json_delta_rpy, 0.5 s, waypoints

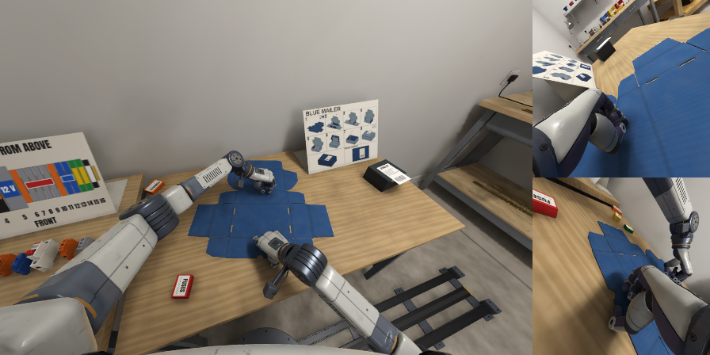R 375 4 2, 14 12 -98, 74 65 18, 19, tips 19 22 107, 17 70 107, 6 43 74, -10 40 66, -22 39 60. L 640 -10 15, -2 -19 -98, -15 97 -19, 0, tips 21 -44 80, 17 -46 124, 6 -43 75, -10 -40 66, -22 -39 59. Base. Head 0 45. Camera 128 1 616, 71 0 -71, 0 -100 0

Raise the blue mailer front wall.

{"right": {"position": {"x": 10.0, "y": 0.0, "z": 60.0}, "rotation": {"roll": 0.1, "pitch": -0.2, "yaw": 0.0}, "grip": 0.05, "thumb": {"thumb_x": -4.3, "thumb_y": 3.1, "thumb_z": -0.6}, "index": {"index_x": 0.0, "index_y": 0.1, "index_z": 0.1}, "middle": {"middle_x": -0.4, "middle_y": 0.1, "middle_z": 0.2}, "ring": {"ring_x": -0.1, "ring_y": 0.4, "ring_z": -0.4}, "little": {"little_x": 1.0, "little_y": 0.6, "little_z": -1.2}}, "left": {"position": {"x": -0.1, "y": 1.8, "z": -9.5}, "rotation": {"roll": 0.6, "pitch": 0.4, "yaw": 0.3}, "thumb": {"thumb_x": -0.3, "thumb_y": 0.4, "thumb_z": 0.2}, "index": {"index_x": -1.0, "index_y": -5.5, "index_z": 2.0}, "middle": {"middle_x": 0.0, "middle_y": 0.0, "middle_z": -0.1}, "ring": {"ring_x": 0.2, "ring_y": -0.2, "ring_z": 0.5}, "little": {"little_x": 0.0, "little_y": 0.0, "little_z": -0.1}}, "base": {"forward": -0.1, "left": 0.4, "turn_left": 0.0}, "head": {"pan": -0.7, "tilt": -0.2}}
